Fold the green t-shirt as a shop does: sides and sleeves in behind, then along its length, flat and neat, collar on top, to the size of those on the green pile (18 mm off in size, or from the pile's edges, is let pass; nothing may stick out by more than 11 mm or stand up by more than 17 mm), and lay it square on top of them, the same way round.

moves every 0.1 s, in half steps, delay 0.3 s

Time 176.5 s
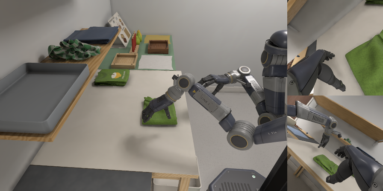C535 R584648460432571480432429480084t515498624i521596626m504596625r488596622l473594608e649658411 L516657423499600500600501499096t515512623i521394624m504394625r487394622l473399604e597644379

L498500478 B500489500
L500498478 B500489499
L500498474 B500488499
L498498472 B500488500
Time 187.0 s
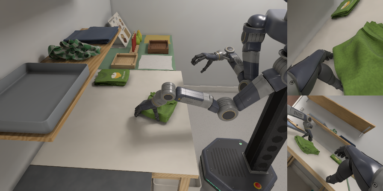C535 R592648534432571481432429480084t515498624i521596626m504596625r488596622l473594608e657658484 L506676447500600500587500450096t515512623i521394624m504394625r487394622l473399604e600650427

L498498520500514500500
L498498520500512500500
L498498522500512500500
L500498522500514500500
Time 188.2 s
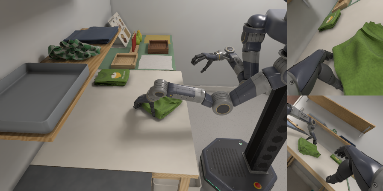C535 R592648534432571481432429480084t515498624i521596626m504596625r488596622l473594608e657658484 L504676461500600500567500425096t515512623i521394624m504394625r487394622l473399604e593642429

L504498516500510500500
L504498512500508500500
L502498508500506500500
hold
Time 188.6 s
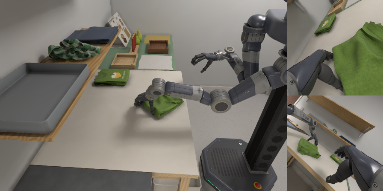C535 R592648534432571481432429480084t515498624i521596626m504596625r488596622l473594608e657658484 L504676465500600500560500420096t515512623i521394624m504394625r487394622l473399604e591640430

hold
hold
L504500504500502500500
L506500508500506502500
L506498514500508502500
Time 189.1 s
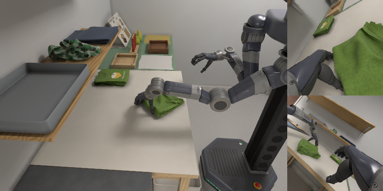C535 R592648534432571481432429480084t515498624i521596626m504596625r488596622l473594608e657658484 L504676466500600500557500418096t515512623i521394624m504394625r487394622l473399604e591639431

L508500518500512500500
L508500522500514500500
L508498524500516500500
L510498526500518500500
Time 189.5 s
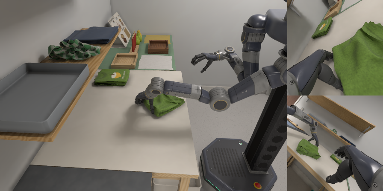C535 R592648534432571481432429480084t515498624i521596626m504596625r488596622l473594608e657658484 L505676468500600500553500415096t515512623i521394624m504394625r487394622l473399604e591639431

L510498526500518500500
L510498526500518500500
L512498524500518500500
L514496524502516502500
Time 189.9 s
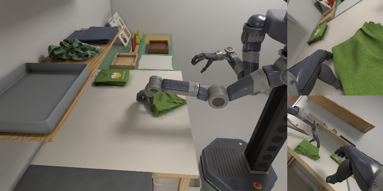C535 R592648534432571481432429480084t515498624i521596626m504596625r488596622l473594608e657658484 L506676473500600500542500409096t515512623i521394624m504394625r487394622l473399604e589636433

L514498524502516502500
L514498524500518500500
L514498522500518500500
L516500522500518500500
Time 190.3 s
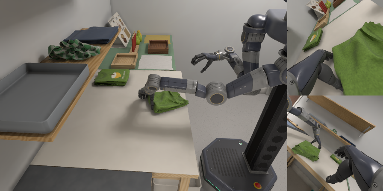C535 R592648534432571481432429480084t515498624i521596626m504596625r488596622l473594608e657658484 L508676479499600501530501405096t515512623i521394624m504394625r487394622l473399604e587632435

L518498522500518500500
L520498520500518500500
L518498520500518500500
L518498520500516500500
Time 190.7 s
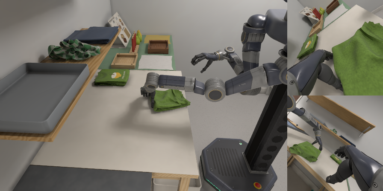C535 R592648534432571481432429480084t515498624i521596626m504596625r488596622l473594608e657658484 L511676484500600500517500401096t515512623i521394624m504394625r487394622l473399604e586629437

L520498520500516500500
L522498518500518500500
L522498518500518500500
L520498516500516500500
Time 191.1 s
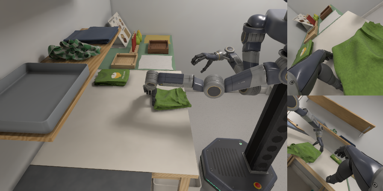C535 R592648534432571481432429480084t515498624i521596626m504596625r488596622l473594608e657658484 L515676489500600500502500400096t515512623i521394624m504394625r487394622l473399604e585625440

L518498512500514500500
L514498508500510500500
L512498506500506500500
hold
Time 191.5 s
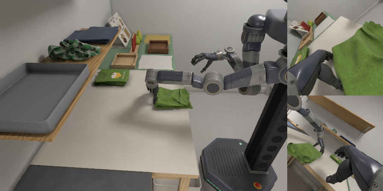C535 R592648534432571481432429480084t515498624i521596626m504596625r488596622l473594608e657658484 L518676493500600500489500401096t515512623i521394624m504394625r487394622l473399604e584622442

hold
hold
hold
hold
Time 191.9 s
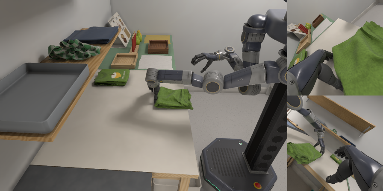C535 R592648534432571481432429480084t515498624i521596626m504596625r488596622l473594608e657658484 L520676494500600500487500401096t515512623i521394624m504394625r487394622l473399604e584622443

hold
L504498498
hold
hold
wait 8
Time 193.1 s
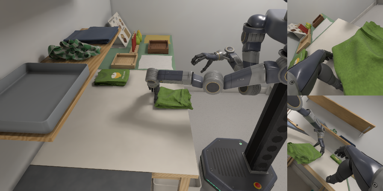C535 R592648534432571480432429480084t515498624i521596626m504596625r488596622l473594608e657658484 L520676493500600500487500401096t515512623i521394624m504394625r487394622l473399604e584622443

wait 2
L504498498
L508498498
L510498498500502500500
L514498498
L514498498
L516500498
L516498498
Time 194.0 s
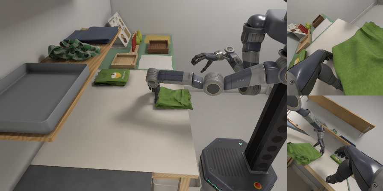C535 R592648534432571480432429480084t515498624i521596626m504596625r488596622l473594608e657658484 L520676493500600500486500401096t515512623i521394624m504394625r487394622l473399604e585624443

L516500498
L514498498
L512498498
L510498498
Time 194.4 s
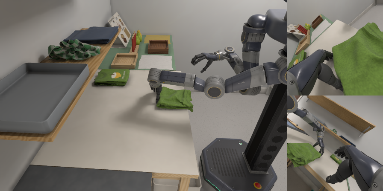C535 R592648534432571480432429480084t515498624i521596626m504596625r488596622l473594608e657658484 L523676493500600500486500401096t515512623i521394624m504394625r487394622l473399604e588629442

L508498498
hold
hold
hold
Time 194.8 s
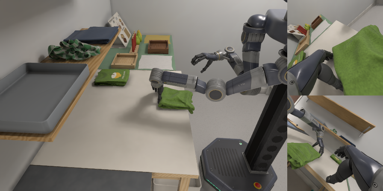C535 R592648534432571480432429480084t515498624i521596626m504596625r488596622l473594608e657658484 L525676493500600500486500401096t515512623i521394624m504394625r487394622l473399604e589632442

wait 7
Rt500499500m500501500r500501500l500504498
R502500498 L500490500
Ri500501500m500501500r500502500e512500500 L498478500
R502502496l499504498 L498464498502496498500
R502504494500500502500e516498494 L498454494506492498500
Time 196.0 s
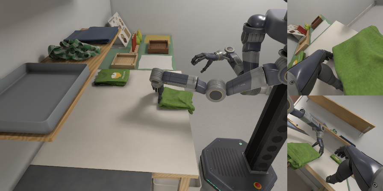C535 R592648534432571480432429480084t515497624i521596626m504596625r488596622l473594607e657658484 L526676493500600500486500401096t515512623i521394624m504394625r487394622l473399604e590633442

R502506492498500504500e516496490 L504446488510486500500
R502508490498500506500e514492488 L510442484514480500500
R504508490498500506500 L512448480516476500500
R504508490500500506500 L514456478516476500500
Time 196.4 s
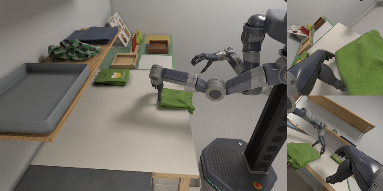C535 R592649534432570480433429480086t515496624i521597626m504597625r488598622l473594607e660657482 L525668492501600503490503401096t515512623i521394624m504394625r487394622l473399604e590633441

R502508492500500504500 L518468478516478500500
R502508492498500504500 L520480478516480504500
R502506492498500504500 L524486478514480506500
R502506492500500504500 L528484478514478506500
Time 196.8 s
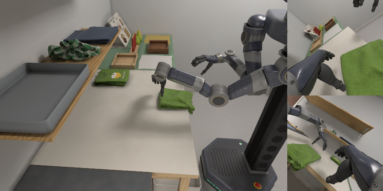C535 R592651532429567480435426481086t515496624i521597626m504597625r488598622l473594607e661655479 L527658489499599513505513401096t515512623i521394624m504394625r487394622l473399604e594640439

R502506494500500504500 L530486476516478506500
R504506494498500504500 L530488474516480506500
R502504492 L532490474516480506500
R502504492500498504500 L536490475516478506500
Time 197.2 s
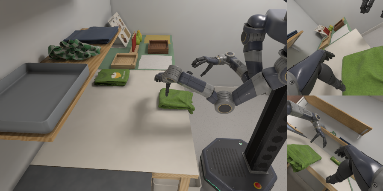C535 R592652530427565479438424482086t515496624i521597626m504597625r488598622l473594607e661653477 L531654485492597524521525405096t515512623i521394624m504394625r487394622l473399604e602650437

R502506492500498504500 L538492475516478504500
R502506492498500504500 L538492475516480506500
R502506492 L540494477516480506500
R502506492500500504500r500499500 L540496477516478506500
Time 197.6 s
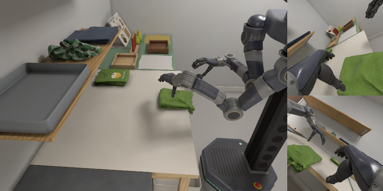C535 R592654529425563478440422482086t515496624i521597626m504597625r488598622l473594607e661651475 L538652479482592534534538414096t515512623i521394624m504394625r487394622l473399604e614659435

R502506492500500504500 L540498479516478506500
R502506492498500504500 L542498479516480506500t500499500i500501500
R502508492498500506500 L542500481514480508500
R502508490498500506500i500499500l499503499 L542502483514480510500t500498501i500501501m500501500r500501500l499497499
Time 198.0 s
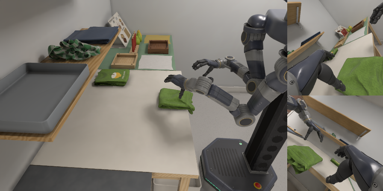C535 R592655527424561478442421483086t515496624i521597626m504597625r488598622l473594607e661649473 L546650474472587541545550426096t515512623i521394624m504394625r487394622l473399604e629666431

R502508488498500506500 L546504485514480514500t500500501
R504510488498500508500 L548506485512482516500t500499501m500502500r500502500l500499499
R504510488498500508500 L550508485512482516500i500501500
R502510488498500508500t500501500m500499500 L552510485512482516500t500498501m500499500r500502500l500501501
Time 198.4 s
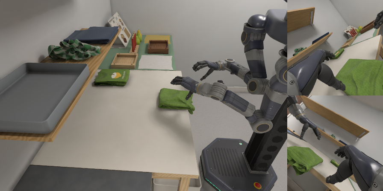C535 R592657525422557477445418484085t515496624i521597626m504597625r488597622l473595607e661647471 L554650470460580545552560440096t515511623i521395624m504394625r487394622l472398604e648670423

R502512486498500508500 L552512487514480516500t500499500i500499500m500501500
R504514484498500508500 L552514489514480514500t500498501m500499500r500502500e589448423
R504512484498500508500 L552516489514480514500t500494502i500499500m500501500r500501500
R504514484498500508500r500499500e510492494 L548518487512480516500t500498500m500503500r500502500l500501501
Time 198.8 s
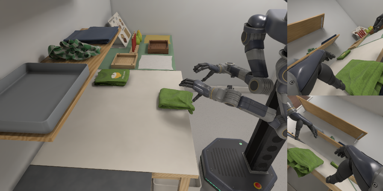C535 R593659522418552476450415485085t515497624i521596626m504597625r488597622l472597606e662645469 L565651467444570545552572453096t515510624i521400626m504396625r487396622l472397603e672666410

R502516482496500510500e516494496 L544522485512482516500t500496501m500501500
R502516480496500510500e516494496 L542524485512484518500t500489502i500505501m500503500r500503500l500503501
R504520480498500512500e510496496 L540532487512488522500t500500499i500501500m500504500
R506522478496500514500e508498498 L540540491512492524500t500501499m500505500r500503500l500501501
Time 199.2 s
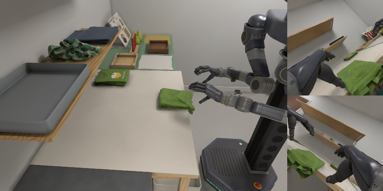C535 R593661518415547475455412487084t515498624i521596626m504596625r488597622l472597606e663643467 L575654464431558543549581469092t515505625i521399626m504397625r487398622l472398604e686654389

R504522478496500514500e518500502 L538544493512496522500m500504500
R504518480496500512500e528502504 L532542494510498520500t500501499m500503500r500502500l500499500
R504516484498500508500e522504504 L522534498508498516500
R502512490498500504500e508502502 L516524500506498510500i501494498r500501500
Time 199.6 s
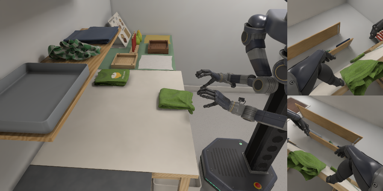C535 R594665514411538474464407489084t515498624i521596626m504596625r488597622l472597606e665642466 L584661460420543540539590480084t515502625i520405627m504401625r487401622l473404607e677645371

R502506496 L508512500t500493501i500495499m500502500
R502500500500498502500 Lt499500500i500494498m500501500
Lt500501500i500497498m500499500
R500500500500500500500 Lm500499500
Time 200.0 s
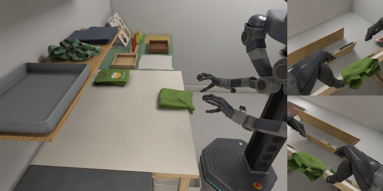C535 R594669510409531474470405492084t515498624i521596626m504596625r488597622l472597606e669643467 L589668459414531541528595486084t515503624i521405627m504404625r488403622l473404607e673647371

hold
hold
Li501496498
R502500504 L502500502t500497500i501493498m500501500
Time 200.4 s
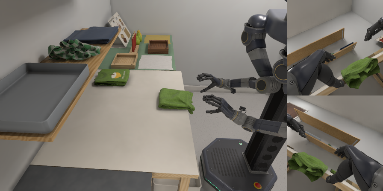C535 R594669510409531473470405491084t515498624i521596626m504596625r488597622l472597606e669643467 L589669459414531541528595486083t515502624i520404627m504404625r488403622l473405607e672648371

R500500506 L500502504t500489501i500497499m500503500
Lt500482501i500502500m500505500
Lt500504500i500496499m500499500
Li500495498
hold
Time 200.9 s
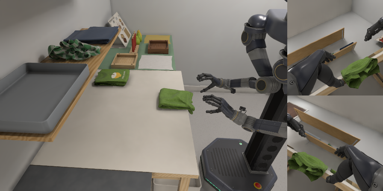C535 R594669510409531473470405491084t515498624i521596626m504596625r488597622l472597606e669643468 L589669460414531541528595486076t515495625i521404627m504406625r488403622l473405607e672648372

R500500502 Li500500499
R500502504 Lt500501500i500499500
R502502508502500498500 Lt500493501i500502501m500502500
R504502516506498498500e510512512 Lt500486501i500505501m500504500
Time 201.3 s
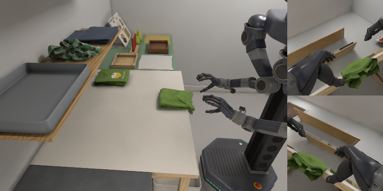C535 R594669510409531473470405491084t515498624i521596626m504596625r488597622l472597606e669643468 L589669460414531541528595486083t515501625i521402626m504404625r488403622l473405607e672648372

R504502524508498496500e516520520 Lt500484500i500507501m500505500
R502502532510500496500e518524524 Li500505501m500503500
R499500540514500496500e520528532 Lt500513499i500498499m500496500
R495496548516498496500e521532540
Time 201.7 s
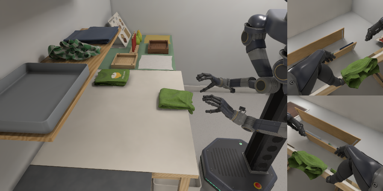C535 R594669512409532474469405489084t515498624i521596626m504596625r488597622l472597606e670645469 L589669460414531541528595486076t515495626i521404627m504406625r488403622l473405607e672648372

R491490554518498498500e521536548
R485482558522500500500e519538554
R477470560524500502500e517538560
R469450546528494508500e515538568
